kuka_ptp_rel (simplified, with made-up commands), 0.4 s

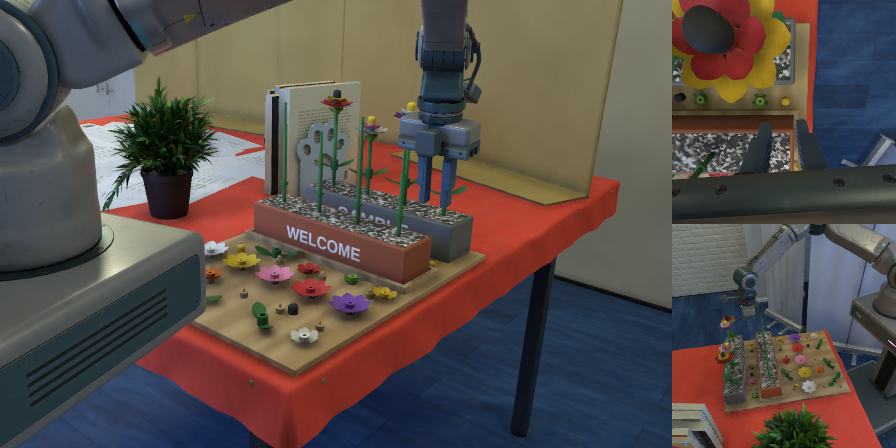R joints -124 -64 -125 85 -59 57 24, 615 -239 132, 7 -1 -100, -18 -98 0, 25. Torso joints 563. Base. Camera -351 -485 442, 86 37 -34, 40 -91 4

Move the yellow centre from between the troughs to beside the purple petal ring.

PTP_REL {A1 -1.18, A2 -3.62, A3 -2.27, A4 -1.03, A5 -2.62, A6 -2.74, A7 0.91}
